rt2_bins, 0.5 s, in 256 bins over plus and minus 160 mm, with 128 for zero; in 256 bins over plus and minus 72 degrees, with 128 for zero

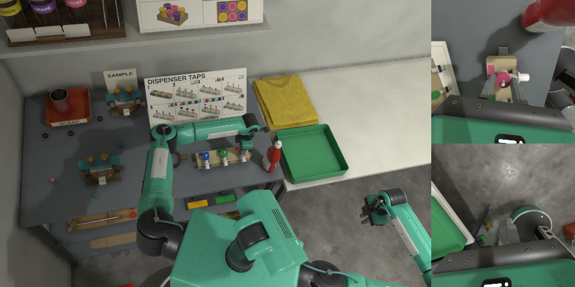R 451 -479 167, 0 1 -100, -95 -30 0, 17. L 661 67 72, 0 -1 -100, -94 -34 1, 33. Base. Camera -205 86 1453, 53 6 -85, 28 -96 10

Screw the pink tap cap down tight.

0 128 128 128 128 128 128 216 128 128 128 128 128 40 188 128 128 128
